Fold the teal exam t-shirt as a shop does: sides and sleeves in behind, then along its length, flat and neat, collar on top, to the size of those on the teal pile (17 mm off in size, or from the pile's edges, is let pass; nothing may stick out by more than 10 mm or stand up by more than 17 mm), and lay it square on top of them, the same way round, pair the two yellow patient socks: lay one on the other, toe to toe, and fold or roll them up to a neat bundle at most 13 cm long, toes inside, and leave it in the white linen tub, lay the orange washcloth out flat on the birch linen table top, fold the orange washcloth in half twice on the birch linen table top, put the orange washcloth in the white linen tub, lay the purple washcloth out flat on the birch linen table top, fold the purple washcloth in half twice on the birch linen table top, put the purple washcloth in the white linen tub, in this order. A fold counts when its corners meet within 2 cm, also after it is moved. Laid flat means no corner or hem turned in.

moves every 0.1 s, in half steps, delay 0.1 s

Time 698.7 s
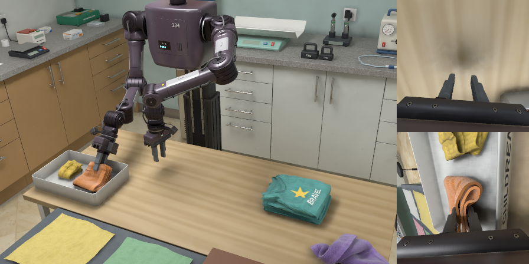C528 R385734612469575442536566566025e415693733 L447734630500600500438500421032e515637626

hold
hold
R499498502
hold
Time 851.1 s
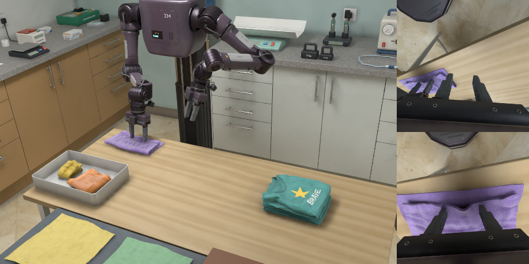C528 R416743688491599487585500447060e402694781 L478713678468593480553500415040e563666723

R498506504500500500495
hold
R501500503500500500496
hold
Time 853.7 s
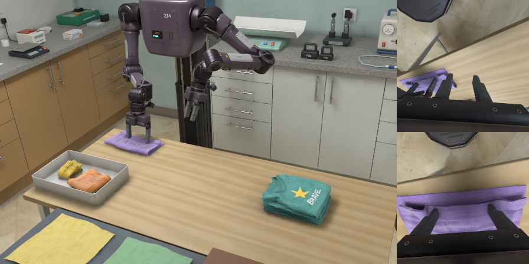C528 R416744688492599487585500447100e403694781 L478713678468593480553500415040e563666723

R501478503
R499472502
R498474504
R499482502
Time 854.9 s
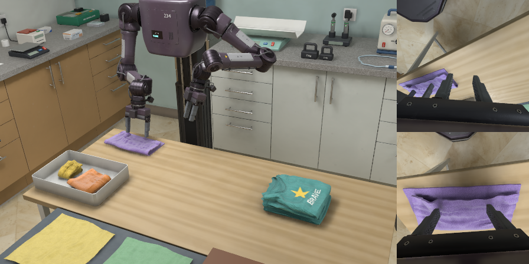C528 R415736690487597479588502452095e396694783 L476714679469592475549494413040e565664723

R488486512486488511500 L490504509486510498500e504502521
R489486515484486512495 L490506509485510495500
R488484517483486514500 L488506508484510497500
R488486519482484516495 L485506509484510497500
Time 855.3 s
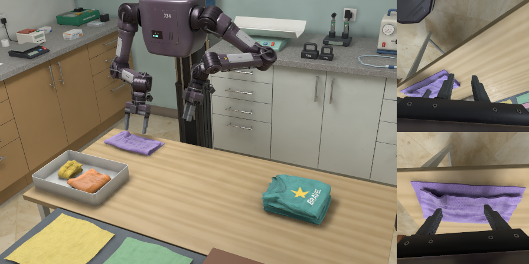C528 R413733693480592466592505460085e386692788 L474716680469589468542482411035e566664727

R489486519482484516500 L485506509482512496500
R489488521484484517495 L483508508480512496500
R488488523487482520500 L483508508479512497500
R487490525490480524495 L483508510479512497500
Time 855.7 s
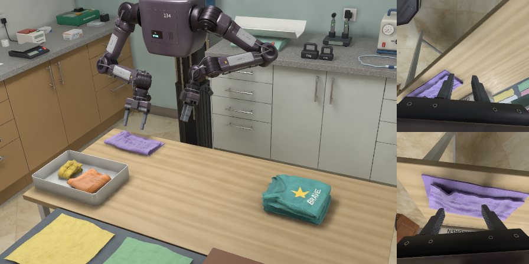C528 R410731697473584452595514471075e370685788 L471718682468585459533469411035e569663735

R486492527492480523500 L483508510480514496500
R490494528493482521495 L483508508480514496500e502486470
R492494529492482523500 L483508508479512497500e491508481
R492492529492482523495 L483510508479512497500e482528492
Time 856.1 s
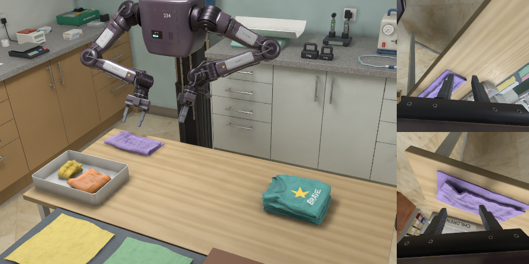C528 R407729702467575442594528483065e355669774 L467720684466580450523456413035e572656731

R490494528491482525500 L482510507478512495500e474542504
R490494522494484524495e522406400 L482508507480510496500
R494496513496488518500e499434462 L486506507486508498500
R497500516499490513495e484458497 L488504508490506498500
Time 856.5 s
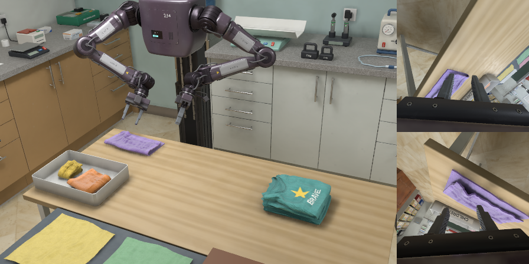C528 R405727706463565434590544492055e356647748 L463723685463573443515444419035e568664731

R495498515500492511500e489474500 L491504507490506498500
R495498511500492511495e496482494 L491504507490506498500
R497500512500488515500e505484489 L486506507486508496500
R496504514501484522495e510492487 L480512506482510496500
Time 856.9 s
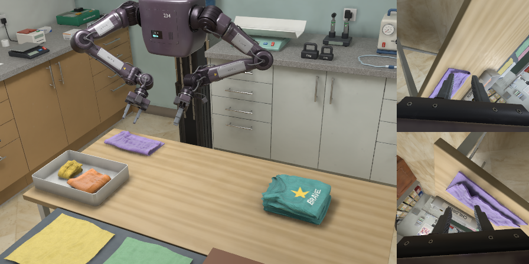C528 R404727708462560430585552498045e356639745 L461724686462569439510437423035e565667733

R495508515503484528500e515504487 L477514507480512496500
R494510515502482529495e518512488 L477514507478514495500
R496512514502482529500e517516490 L477514507478514495500
R497512512503482528500e516522494 L478514506480514496500
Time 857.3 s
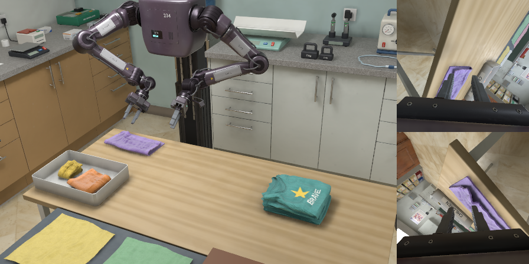C528 R403729711460553425572568510035e359638741 L456727687458561433500426433035e561673737

R498514510503484528500e515522496 L480514502480512496500
R499514506503484528500e518522493 L482514501482512496500
R498512504501484527500e518522495 L483512499482512496500
R499510502502484525500e513520499 L484512497482512496500
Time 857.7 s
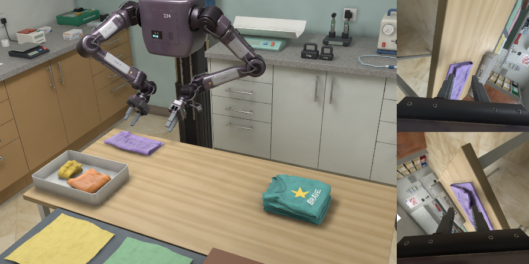C528 R402732712459546421554582520035e363643739 L452731687453552429492417445035e557676738

R500508500502484525500e513516499 L483514495482512496500
R498510499503486523500e514518497 L483514495482512496500
R497510497501486522500e513516499 L483512495484510497500
R496508494500488520500e514516497 L483510495486510496500
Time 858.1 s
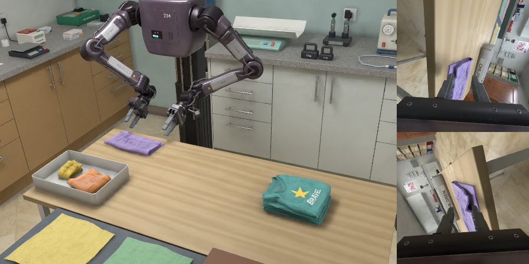C528 R402735712461540417536589527035e367647739 L448734686448543427485411458035e555678737

R496508494501488518500e512512499 L485510495486510496500
R495508496503488519500e509512500 L487510494486510498500
R497506497502490516500e508512501 L487510494488508497500
R498504495500492515500 L489508495490506498500
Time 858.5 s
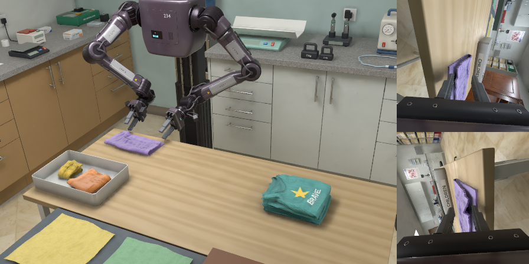C528 R401737710463536414520593531035e369651739 L445736684443537426480407469035e552680735

R499504497500494511500 L493504497494504499500
hold
R499498502
R499498502
L499500502498500499500
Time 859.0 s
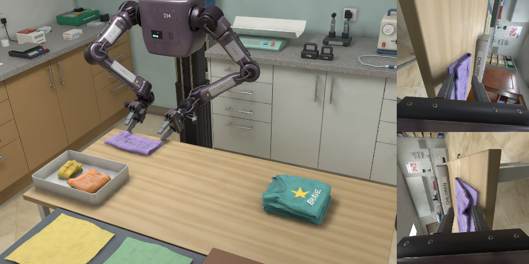C528 R401737709464534413513594531035e371652738 L443737683442534427479406473035e551681735

R498500499 L497502501
R497502497e502504501 L496502498
R494502493e501506503 L494502493497500501500
R492502492497500501500e503502499 L492504492
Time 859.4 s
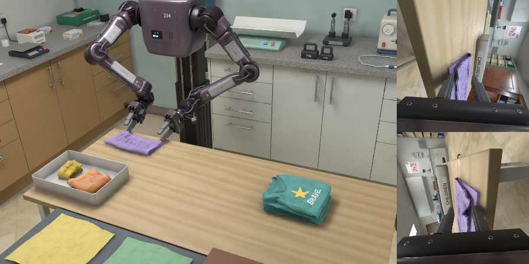C528 R400738709464534413513594531035e371652738 L443738683442534426479406474035e550682735

R493502491e506500496 L492504492497500501500
R494500489497500501500 L492502492
R495500491497502501500 L492502492497500501500
R495500491 L492502492
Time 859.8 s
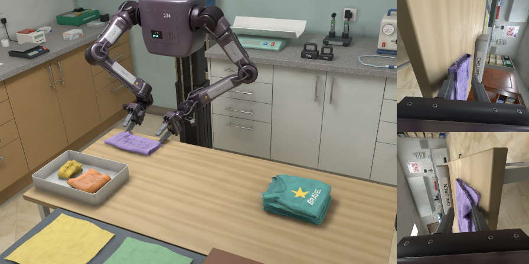C528 R399738706464532412512595530035e372653738 L441739681441532426480405475035e548683734

L495502496499500502500
R498500499
hold
hold
hold
